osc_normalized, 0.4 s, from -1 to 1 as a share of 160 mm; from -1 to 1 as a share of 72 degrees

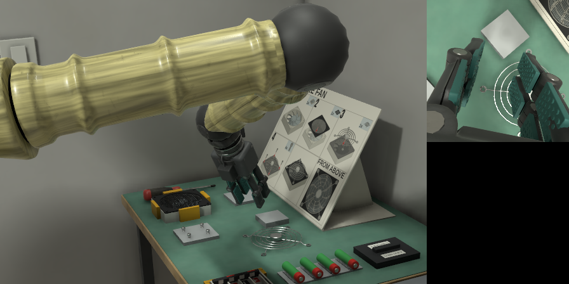R 778 -34 96, 48 16 -86, 32 -95 0, 41. Base. Camera -109 -1119 631, 57 78 -28, 80 -60 -6

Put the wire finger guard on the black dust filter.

[0.085, -0.358, -0.089, 0.004, 0.000, 0.004, 0.26, 0.000, 0.000, 0.001]
